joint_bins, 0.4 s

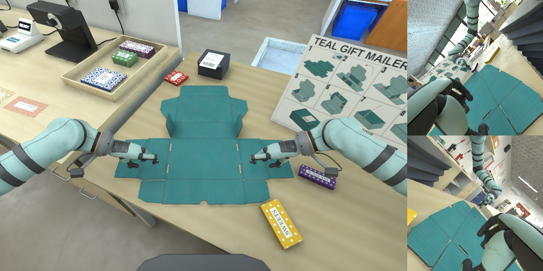R joints 31 61 -33 107 131 -67 -48, 408 -166 56, 0 34 -94, 0 94 34, 28, tips 13 11 91, 13 67 91, 5 37 62. L joints 31 61 -34 108 129 -65 -47, 407 163 56, 1 -34 -94, -1 94 -34, 29, tips 13 -11 91, 13 -68 91, 5 -36 62. Torso joints 229. Base. Head 0 45. Camera 148 0 545, 60 0 -80, 0 -100 0

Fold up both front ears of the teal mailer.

100 133 130 143 113 141 116 91 128 128 128 128 128 128 128 128 128 102 132 129 140 117 140 113 92 128 128 128 128 128 128 128 128 128 127 128 128 128 128 128
